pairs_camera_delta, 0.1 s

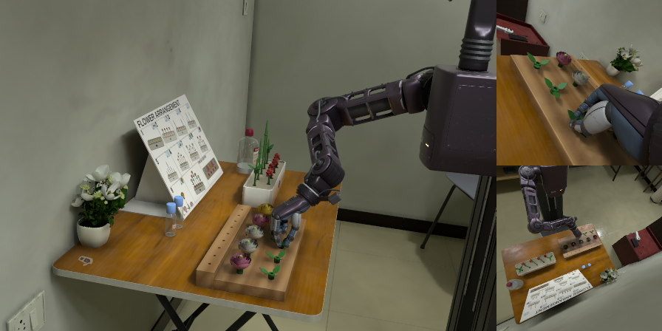R 84 186 1288, -10 98 17, -97 -6 -25, 0, tips 12 31 105, 13 49 106, 5 37 60, -9 34 53, -18 33 48. Base. Camera 616, 7 -95 -31

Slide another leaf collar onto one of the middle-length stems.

position x=+2 y=-13 z=-3 grip=+1 thumb thumb_x=+0 thumb_y=+5 thumb_z=-2 index index_x=+1 index_y=-5 index_z=-2 middle middle_x=+0 middle_y=+0 middle_z=+0 ring ring_x=+0 ring_y=+0 ring_z=+0 little little_x=+0 little_y=+0 little_z=+0 | base forward=+0 left=+0 turn_left=+0.0
